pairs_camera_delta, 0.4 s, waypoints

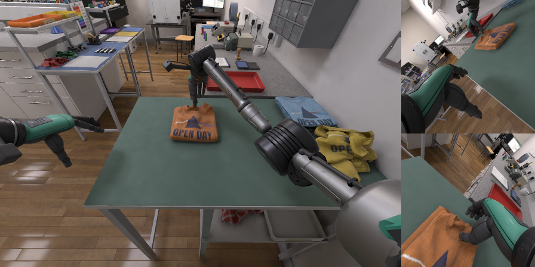R -27 -139 673, -2 76 65, -13 -65 75, 48, tips 14 15 125, 21 78 126, 4 79 125, -12 78 121, -28 81 109. L -327 33 453, 8 55 83, -42 77 -48, 96, tips 15 12 123, 21 -106 124, 4 -107 126, -12 -107 122, -28 -104 102. Base. Head -14 38. Camera 1326, 2 -72 -69

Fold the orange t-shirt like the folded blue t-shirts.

R: position x=-1 y=+27 z=+32 rotation rx=-2.1 ry=+2.8 rz=+2.0 grip=+1 thumb thumb_x=+0 thumb_y=+0 thumb_z=+0 index index_x=+0 index_y=+0 index_z=+0 middle middle_x=+0 middle_y=+0 middle_z=+0 ring ring_x=+0 ring_y=+0 ring_z=+0 little little_x=+0 little_y=+0 little_z=+0 | L: position x=+0 y=+0 z=+0 thumb thumb_x=+0 thumb_y=+0 thumb_z=+0 index index_x=+0 index_y=+0 index_z=+0 middle middle_x=+0 middle_y=+0 middle_z=+0 ring ring_x=+0 ring_y=-1 ring_z=+0 little little_x=+0 little_y=+0 little_z=+1 | base forward=+0 left=+0 turn_left=+0.0
